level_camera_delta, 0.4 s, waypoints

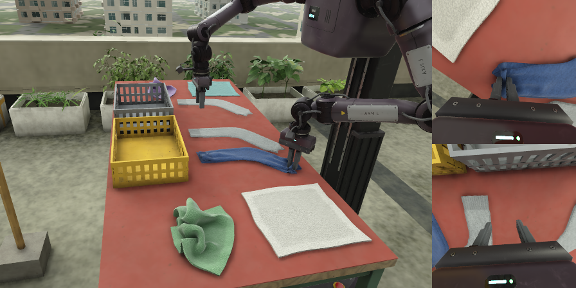R -42 491 1304, 0 100 -1, -27 1 96, 54. L 297 576 964, 0 100 0, -78 0 62, 9. Base. Camera 1391, 2 47 88, 100 -5 0

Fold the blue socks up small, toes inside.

R500500500501500500500 L496504502500500499495 B500499500
